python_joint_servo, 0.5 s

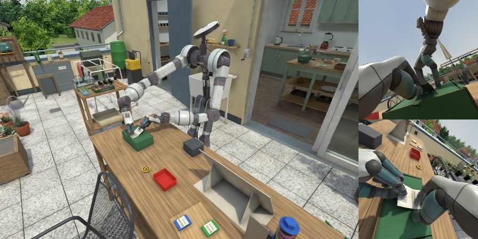R joints 76 12 -73 44 90 -56 -43, 873 13 100, -2 -3 -100, 44 90 -4, 29, tips 22 32 153, 29 81 154, 6 82 154. L joints 26 13 -36 88 -72 -40 97, 803 46 113, 87 -2 -50, -49 -16 -86, 0, tips 22 -48 153, 25 -67 155, 9 -55 81. Torso joints 570. Base. Camera 1426 1261 934, -57 -66 -49, -75 66 -2
right.servo_j([1.327, 0.214, -1.271, 0.760, 1.575, -0.984, -0.744])
right.gripper.move(0.029)
right.move_thumb(0.022, 0.032, 0.153)
right.move_index(0.029, 0.081, 0.154)
right.move_middle(0.006, 0.082, 0.154)
left.servo_j([0.449, 0.220, -0.636, 1.534, -1.249, -0.694, 1.690])
left.gripper.move(0.000)
left.move_thumb(0.022, -0.048, 0.153)
left.move_index(0.025, -0.067, 0.155)
left.move_middle(0.009, -0.055, 0.081)
torso.move(0.570)
base.move(0.000, 0.000, 0.000)

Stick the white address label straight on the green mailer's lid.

right.servo_j([1.330, 0.204, -1.281, 0.743, 1.565, -0.987, -0.745])
right.gripper.move(0.036)
right.move_thumb(0.022, 0.032, 0.154)
right.move_index(0.030, 0.090, 0.156)
right.move_middle(0.006, 0.088, 0.157)
left.servo_j([0.456, 0.221, -0.631, 1.550, -1.229, -0.694, 1.666])
left.gripper.move(0.002)
left.move_thumb(0.022, -0.040, 0.152)
left.move_index(0.024, -0.075, 0.154)
left.move_middle(0.009, -0.054, 0.084)
torso.move(0.568)
